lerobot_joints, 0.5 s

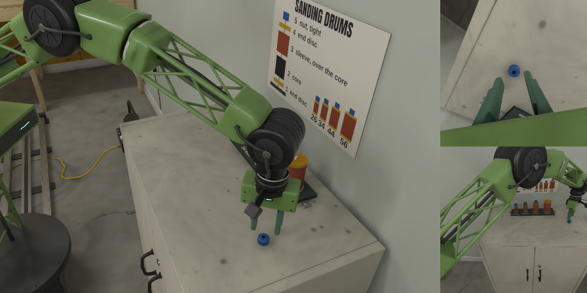R joints 15 56 59 0 65 -100, 1060 -267 45, 0 0 -100, -100 10 0, 40. Torso joints 618. Base. Camera 1049 -810 656, -13 80 -59, 98 17 1
{"j1.pos": 15.0, "j2.pos": 56.3, "j3.pos": 59.1, "j4.pos": 0.1, "j5.pos": 64.6, "j6.pos": -99.6, "grip.pos": 38, "t1.pos": 617.9, "forward.pos": 0.0, "left.pos": 0.0, "turn_left.pos": 0.0}

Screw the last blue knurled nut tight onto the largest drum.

{"j1.pos": 15.0, "j2.pos": 56.4, "j3.pos": 59.4, "j4.pos": 0.0, "j5.pos": 64.1, "j6.pos": -99.5, "grip.pos": 38, "t1.pos": 618.0, "forward.pos": 0.0, "left.pos": 0.0, "turn_left.pos": 0.0}
